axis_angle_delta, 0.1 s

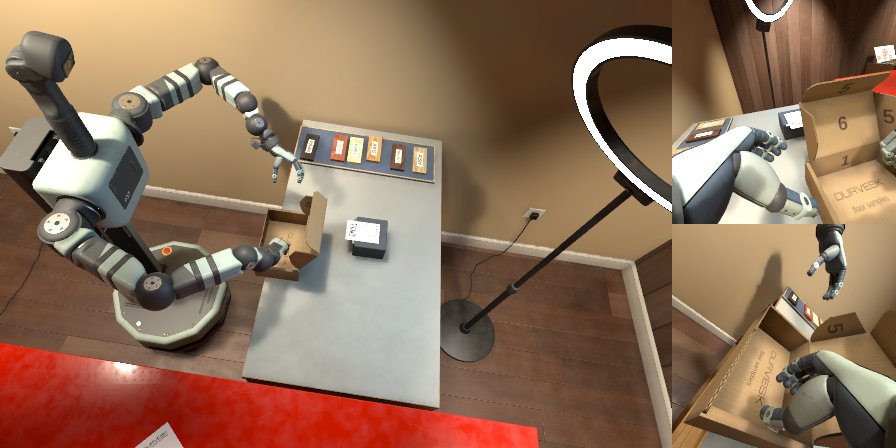R 567 -66 948, -2 1 -100, 28 96 0, 35, tips 13 17 104, 18 62 105, 3 66 105, -10 64 102. L 559 174 1041, 12 -66 -74, -99 -17 -1, 69, tips 13 1 105, 18 -80 105, 4 -82 105, -10 -81 102. Base. Camera 756 -631 2179, -1 50 -86, 99 14 7

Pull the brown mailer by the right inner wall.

right position: -0.1 0.0 0.0; gripper: 3.3; thumb: 0.0 0.1 0.0; index: 0.0 -0.1 0.0; middle: -0.1 -0.2 0.0; ring: 0.0 0.0 0.0
left position: -0.1 0.0 0.0; rotation: 0.04 0.31 0.95 0.2; gripper: 6.4; thumb: 0.0 -0.3 0.1; index: 0.0 0.1 0.0; middle: 0.0 0.1 0.0; ring: 0.0 0.0 0.0
base: 0.0 0.0 0.0
